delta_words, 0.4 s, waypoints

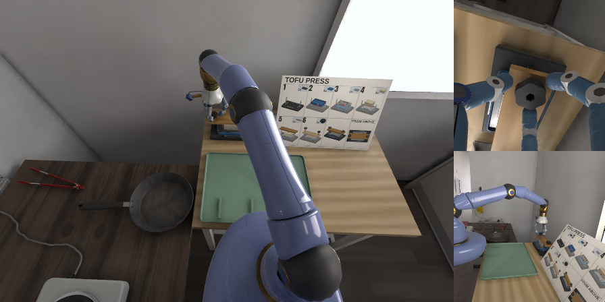R -57 663 645, 0 100 0, 27 0 96, 42, tips 0 -29 147, 26 14 147, -25 15 147. Base. Camera 772, 0 83 56, 100 0 0

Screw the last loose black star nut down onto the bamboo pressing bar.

R away 1 ccw 54 close 1t500500500i500500500m500500500 B500500500
